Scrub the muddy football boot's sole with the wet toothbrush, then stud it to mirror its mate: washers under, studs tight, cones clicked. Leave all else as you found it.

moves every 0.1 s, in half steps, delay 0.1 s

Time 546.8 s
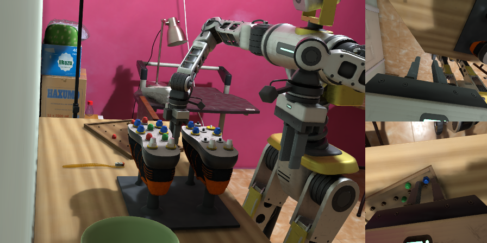C517 R506639632500600500539500408025e534541684 L561582457500600500474500597030e630543444

R494506513
R493500517
R493500517
hold
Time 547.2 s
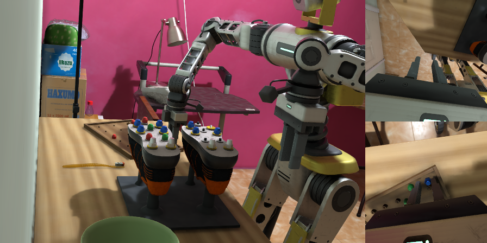C517 R505641635500600500538500408025e534541684 L561582457500600500474500597030e630543444

hold
R502500496
R502496494
R502478494500496500500
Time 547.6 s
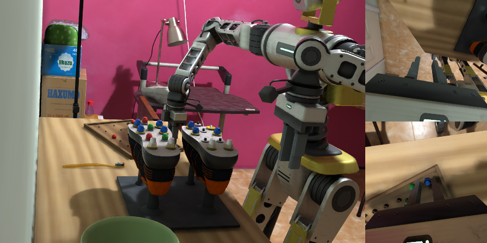C517 R505641635500600500539500408025e534541684 L561582457500600500474500597030e630543444

R502462496500490500500
R503472499
hold
R500500500
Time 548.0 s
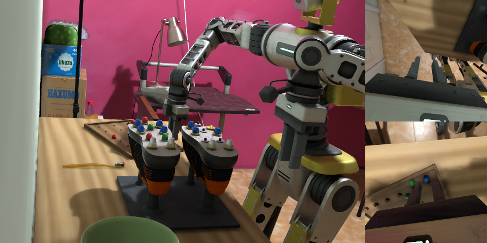C517 R506635635500600500543500410025e538541686 L561582457500600500474500597030e630543444

hold
hold
R501518498500494500500
R503534497503488499500
R504536500
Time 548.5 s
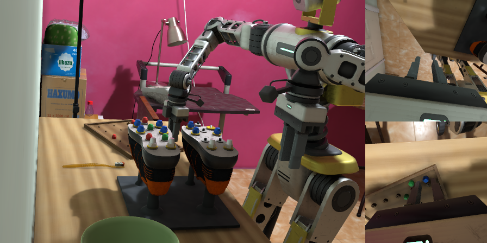C517 R506638634500600500545500411025e536541685 L561582457500600500474500597030e630543444

R502528501500498500500
R502516501
hold
hold
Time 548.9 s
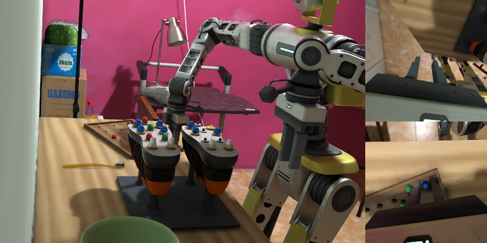C517 R506643634500600500547500412025e532542683 L561582457500600500474500597030e630543444

R498500499500500500495
hold
R500500500500500500495
hold
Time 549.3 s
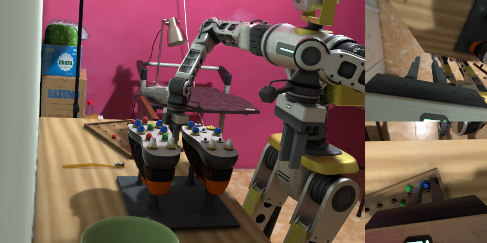C517 R506643634500600500547500412018e532542683 L561582457500600500474500597030e630543444

R500500500500500500495
R500500500
R500496500500498500495
R500472500
R500446496500492500500
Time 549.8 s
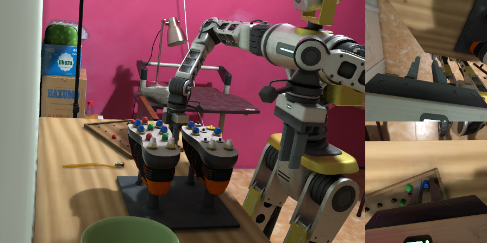C517 R506643634500600500548500412018e532542683 L561582457500600500474500597030e630543444

R504436486500466500500
R508438477500438500500
R511446465500424500500
R515456456501422498500
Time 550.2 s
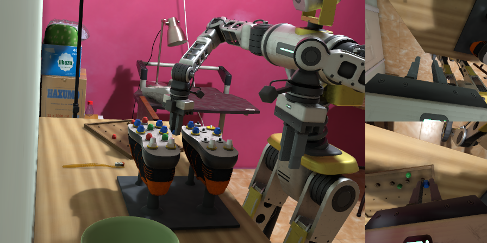C517 R507628631500600500574501432018e538540686 L561582457500600500474500597030e630543444

R515460450501424498500
R514460447500424500500
R514462447498422499500
R516462448498422499500
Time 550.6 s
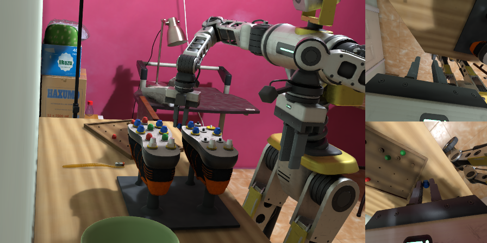C517 R510620621500600501597500478018e534540684 L561582457500600500474500597030e630543444

R516462448500424500500
R516462448500424500500
R516462448501424498500
R515462450500424500500
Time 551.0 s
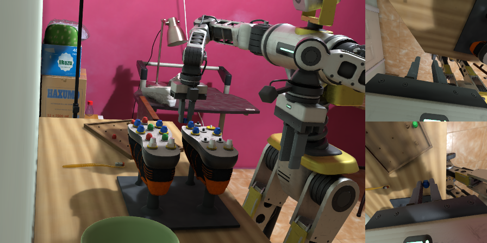C517 R514611608500600500590500543018e525540679 L561582457500600500474500597030e630543444

R514462447498424499500e450482459
R514462447498422499500e451476453 Le503494499
R515462450500422500500
R515462450500424500500
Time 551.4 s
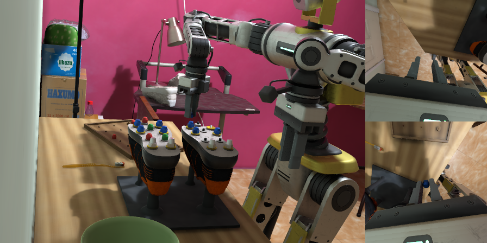C517 R517602597500600500551500586018e514536669 L561582457500600500474500597030e630542444

R516462448500424500500
R516462448501424498500
R516462448501424498500
R514462447500424500500e469470441
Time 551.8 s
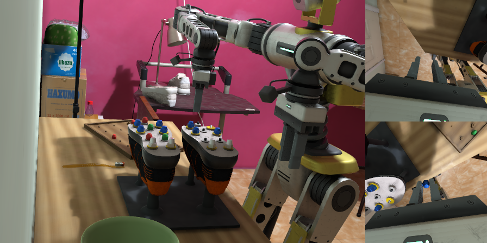C517 R521594585500600500495500600018e505532657 L561582457500600500474500597030e630542444

R514462447498424499500e475470441
R515464445498422499500e479476438
R518470444500422500500e478480434
R518478443500424500500
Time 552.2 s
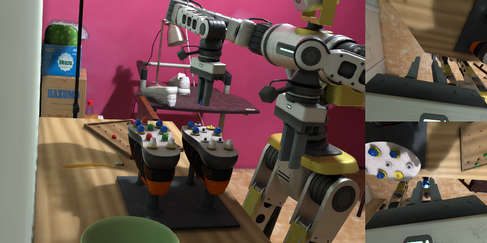C517 R524586575500600500446500584018e499526643 L561582457500600500474500597030e630543444

R518488438500424500500
R518498438500424500500
R516508444498430499500
R513520455498438499500e494512447
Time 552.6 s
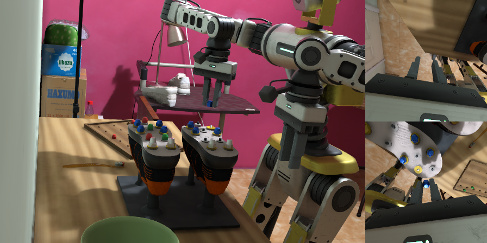C517 R528583560500600501406500534018e496525626 L561582457500600500474500597030e630543444

R508534471500454500500e496514463 Le502504501
R505542485499470502500
R502536494498484499500
R500526500
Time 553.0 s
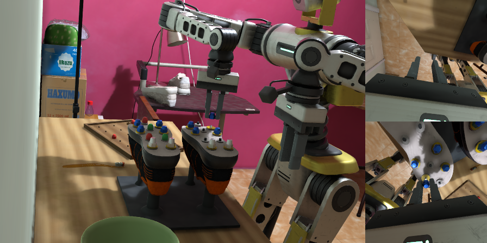C517 R530591555500600501400500503018e495528617 L561582457500600500474500597030e630543444

R499514502
R500504500
hold
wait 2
R500502500499502502500
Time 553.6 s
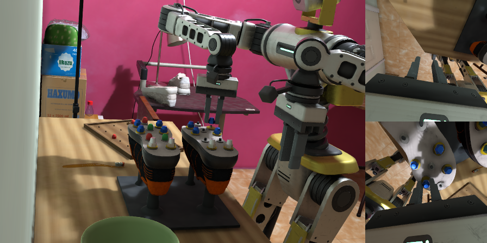C517 R530594555501600500400501503018e494531617 L561582457500600500474500597030e630543444

R500504500
R500506500
R500508500
R500510500
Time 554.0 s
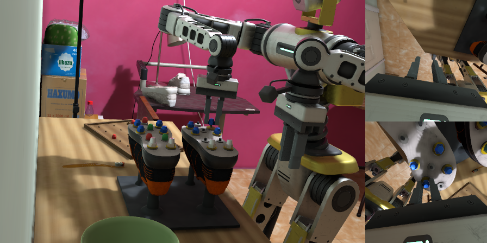C517 R530595555500600500400500503018e494531617 L561582457500600500474500597030e630543444

R500510500
R500506500
hold
R500502500502500501504
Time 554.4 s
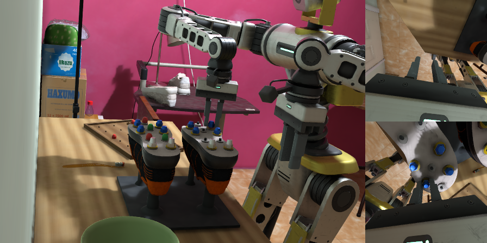C517 R530596555500600500400500503018e494532617 L561582457500600500474500597030e630543444

hold
hold
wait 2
R500502500498548499490
R500502500498598499500
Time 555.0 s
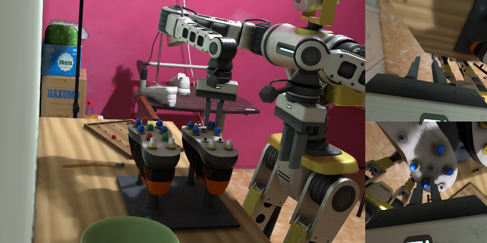C517 R530596555500600500400500503018e494532616 L561582457500600500474500597030e630543444

R500502500500616500500
R500502500500616500500e501494498
R500502500500616500500
R500502500500616500500
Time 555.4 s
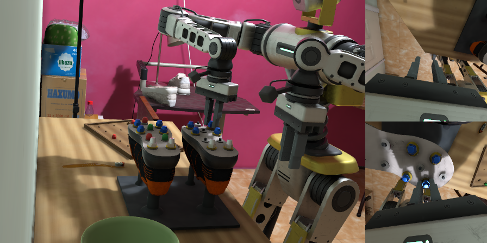C517 R530596555500600500425500566017e494532616 L561582457500600500474500597030e630543444

R500502500498616499500
R500502500500616500500
R500502500500616500500
R500502500500616500500e499496502
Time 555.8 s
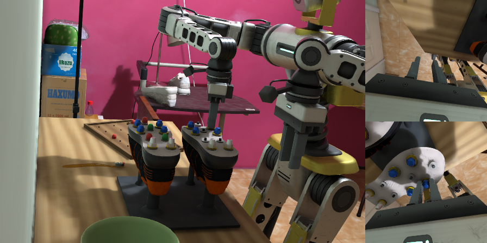C517 R530596555500600500514500599017e494532616 L561582457500600500474500597030e630543444

R500502500500616500500
R500502500500616500500
R500502500500616500500
R500502500500616500500
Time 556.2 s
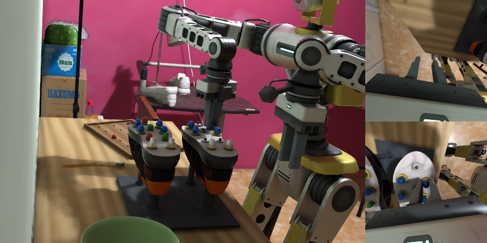C517 R530596555500600500579500562017e494532616 L561582457500600500474500597030e630543444

R500502500500614500500e500494500
R500502500500614500500
R500502500500616500500
R500502500500616500500
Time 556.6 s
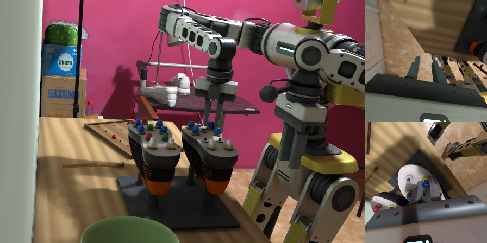C517 R530596555500600500595500469017e494531617 L561582457500600500474500597030e630543444

R500502500500616500500
R500502500500616500500e500498500
R500502500500616500500
R500502500500614500500
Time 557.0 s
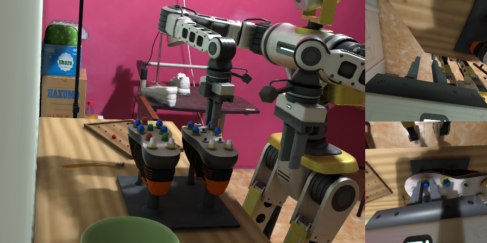C517 R530596555500600500536500407017e494532617 L561582457500600500474500597030e630543444

R500502500500614500500
R500502500500608500500e500498500
R500502500500568500500
R500502500500524500500
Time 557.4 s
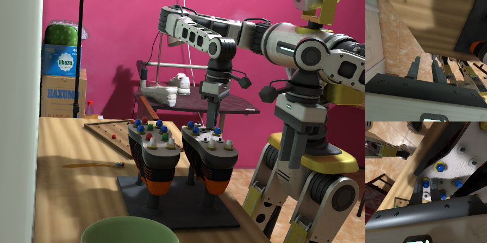C517 R530596555500600500462500407017e494531617 L561582457500600500474500597030e630543444

hold
hold
R500502500500498500510
R500502500500498500509
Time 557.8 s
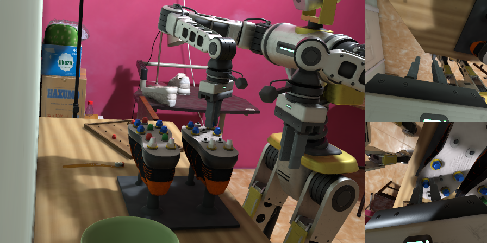C517 R530596555500600500444500417017e494531617 L561582457500600500474500597030e630543444

hold
R500500500500500500500
R500500500500492500500
R500500500500454500500
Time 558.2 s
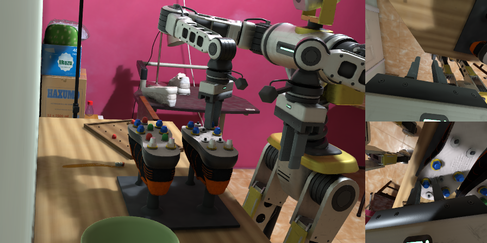C517 R530596555500600500445500417026e494531617 L561582457500600500474500597030e630543444

R500500500502412501500
R500498500502392501500
R500498500500388500500
R498500499500388500500e499498502
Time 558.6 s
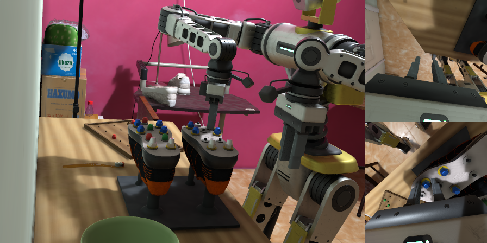C517 R530596555500600501497501400026e494532616 L561582457500600500474500597030e630543444

R497500501500390500500
R500500500500390500500
R500500500500388500500
R500500500500388500500
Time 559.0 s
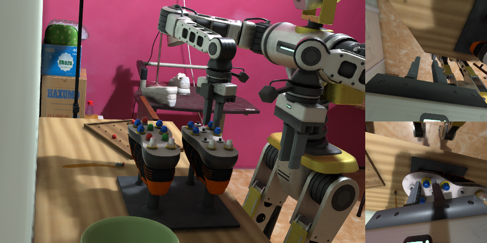C517 R530596555500600500573500431026e494532616 L561582457500600500474500597030e630542444

R500500500500390500500e502492501
R500500500500390500500 Le498506499
R500498500500388500500
R501498498500388500500
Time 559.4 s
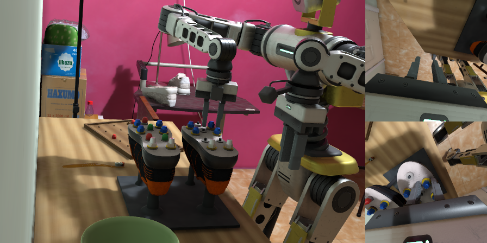C517 R530596555499600500600500509026e494531616 L561582457500600500474500597030e630544444

R500500500500390500500
R500500500500390500500
R500500500500388500500
R500500500500388500500
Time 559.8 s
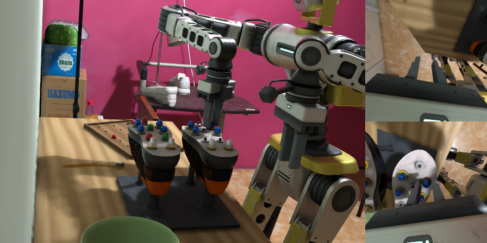C517 R530596555499600500560501580026e494532617 L561582457500600500474500597030e630543444

R500500500500390500500
R500500500500390500500e500498500
R500500500500388500500
R500500500502388501500
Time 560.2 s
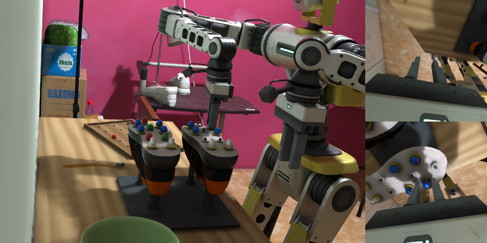C517 R530596555500600499479501598026e494532617 L561582457500600500474500597030e630543444

R500500500502390501500
R500498500500390500500
R500500500500396500500
R500500500500434500500e500496500
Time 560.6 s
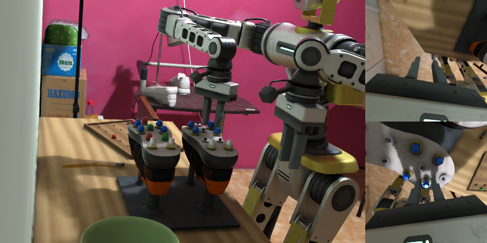C517 R530596555500600500413500550026e494533617 L561582457500600500474500597030e631542444

hold
hold
hold
R500500500500500500473
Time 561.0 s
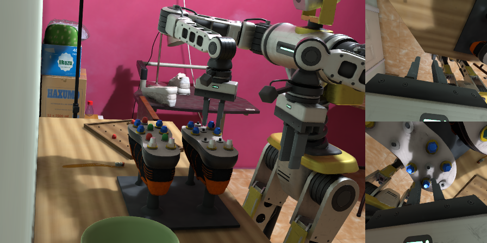C517 R530596555500600500403500523026e494532617 L561582457500600500474500597030e631542444

hold
hold
hold
R500500500500526500500
R499500502500570500500
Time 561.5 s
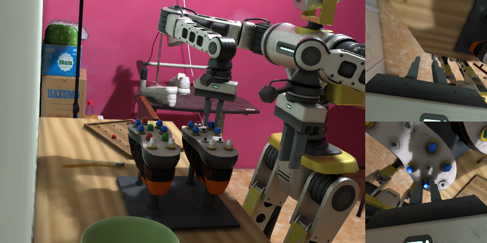C517 R530596555500600500403500522018e494532617 L561582457500600500474500597030e630542444

R499500502500600500500
R499500502500610500500e502492501
R499500502500612500500
R499500502500612500500
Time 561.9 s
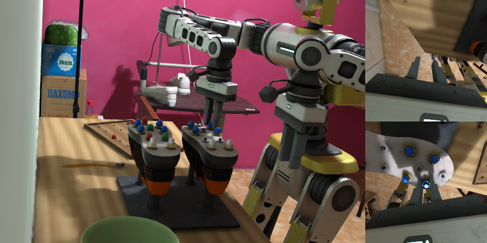C517 R530596555500600500437500578018e494532617 L561582457500600500474500597030e630543444

R499500502500610500500
R500500500500610500500
R500500500500612500500
R500500500500612500500
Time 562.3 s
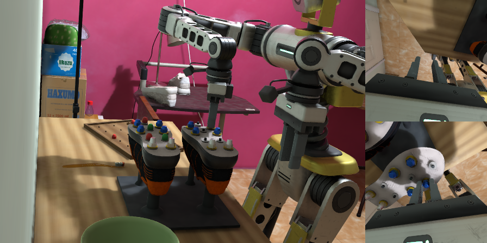C517 R530596555500600500516500599018e494532617 L561582457500600500474500597030e630544444

R500500500500612500500e500494500
R500500500500612500500
R500500500500610500500
R500500500500610500500
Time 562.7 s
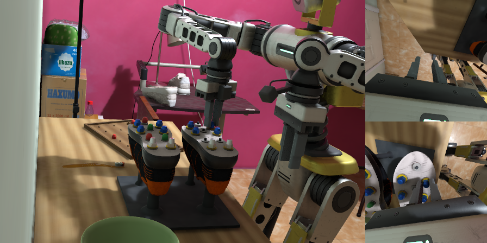C517 R530596555500600500585500553018e494531617 L561582457500600500474500597030e630544444

R500500500500612500500
R500500500500612500500
R500500500500610500500e500492500
R500500500500610500500
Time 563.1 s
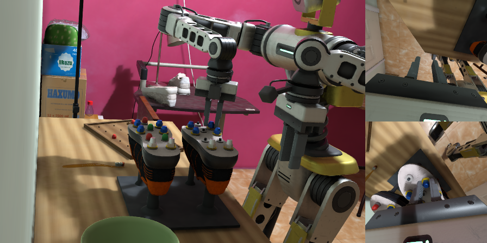C517 R530596555500600500596500472018e494532617 L561582457500600500474500597030e630544444

R500500500500612500500
R500500500500612500500
R500500500500612500500
R500500500500612500500
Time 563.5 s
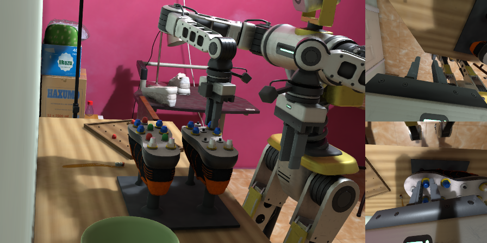C517 R530596555500600500543500410018e494531616 L561582457500600500474500597030e630543444

R500500500500610500500
R498500499500610500500e501494498
R498500499500586500500
R500500500500542500500
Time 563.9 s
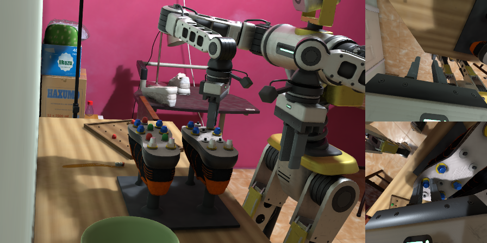C517 R530596555500600500461500408018e494531616 L561582457500600500474500597030e630543444

hold
hold
hold
R500500500500500500510
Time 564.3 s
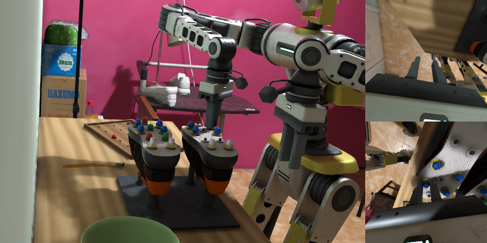C517 R530596555500600500445500417018e494531616 L561582457500600500474500597030e630543444

R500500500500500500509
hold
hold
R500500500500474500500
R500500500499430502500
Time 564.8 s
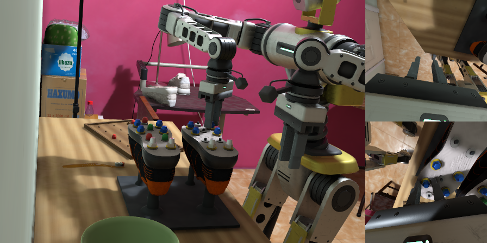C517 R530596555500600500445500417027e494531616 L561582457500600500474500597030e630543444

R500500500499400502500
R500500500500390500500
R500500500500390500500
R499500502500390500500e501494503
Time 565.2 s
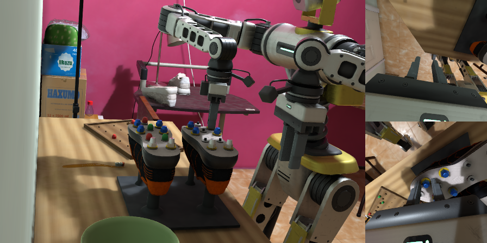C517 R530596555500600500508500400027e494531616 L561582457500600500474500597030e630543444

R499500502500390500500
R498500499500390500500
R498500499500388500500
R500500500500388500500
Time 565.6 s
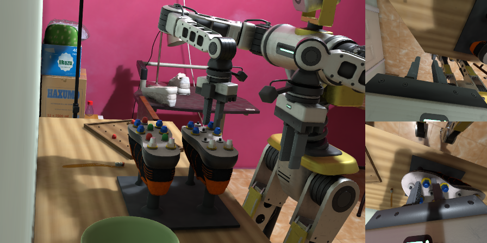C517 R530596555500600500579500439027e494531617 L561582457500600500474500597030e630543444

R500500500500390500500
R500500500500390500500e500496500
R500500500500390500500
R500500500500390500500
